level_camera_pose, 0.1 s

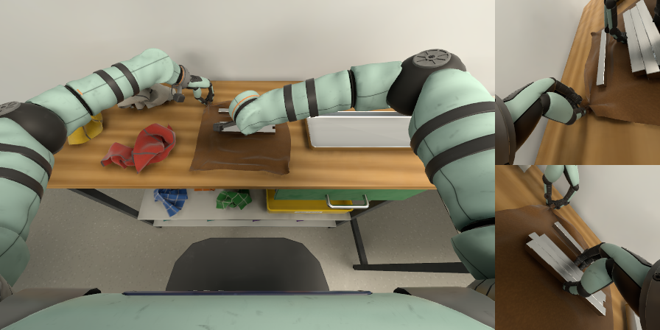R -4 488 396, 0 100 3, 3 -3 100, 34, tips 13 17 104, 18 63 105, 3 64 105. L -142 487 504, 2 100 2, -78 3 -63, 0, tips 13 -37 102, 19 -47 105, 4 -45 103. Base. Head 0 55. Camera 1354, 0 88 47, 100 0 0
R499622349500600503503497600034t500500500i500500500m500500500 L465622376502600502422503437000t500500500i500500500m500500500 B500500500 E500500

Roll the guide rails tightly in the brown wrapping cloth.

R499621347500600503503497600019t503530489i498478494m500490497 Lt502492497i498509497 E499500
